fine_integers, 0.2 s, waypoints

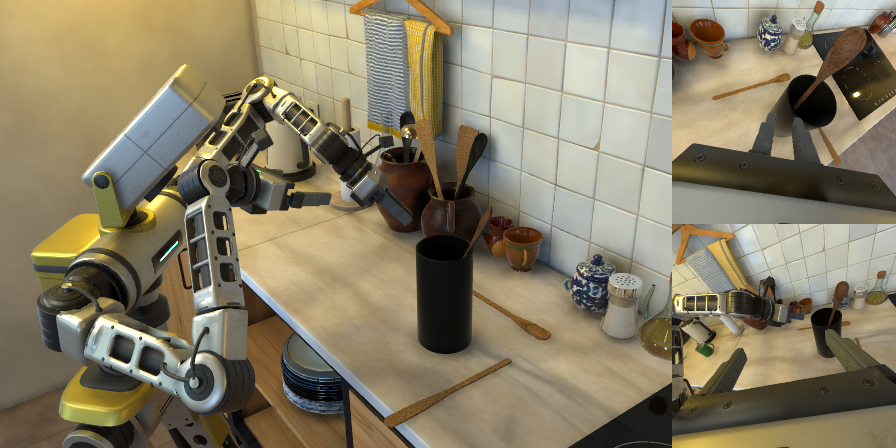R 366 35 406, 44 82 -37, 85 -51 -12, 110. L 518 238 256, 71 -3 -70, 11 -98 16, 24. Camera 706 -995 863, -24 87 -44, 97 23 -7
36648,3458,40629,-19321,-9933,-12184,11000,51817,23822,25598,27928,2540,11619,2373

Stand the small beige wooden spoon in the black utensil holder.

36649,3466,40631,-19334,-9928,-12192,11000,47890,27731,23493,27095,5191,11412,2373
